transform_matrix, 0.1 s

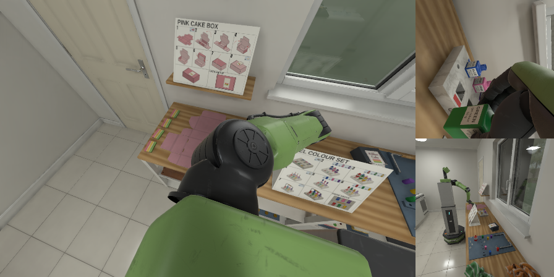R -127 -537 876, -66 -11 -75, 0 -99 15, 29, tips 15 25 124, 23 69 126, 6 69 125, -10 43 56. Base. Head -72 56. Camera 72 -68 1603, 17 -53 -83, -95 -31 0
matrix: 0.755 0.000 -0.656 -0.127 -0.100 -0.988 -0.115 -0.537 -0.648 0.152 -0.746 0.876; gripper: 0.029; thumb: 0.015 0.025 0.124; index: 0.023 0.069 0.126; middle: 0.006 0.069 0.125; ring: -0.010 0.043 0.056
base: 0.000 0.000 0.000
head: -1.257 0.977

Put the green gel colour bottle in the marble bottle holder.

matrix: 0.755 0.015 -0.655 -0.164 -0.095 -0.987 -0.131 -0.585 -0.649 0.161 -0.744 0.870; gripper: 0.014; thumb: 0.017 0.043 0.120; index: 0.022 0.060 0.123; middle: 0.006 0.061 0.122; ring: -0.010 0.042 0.056
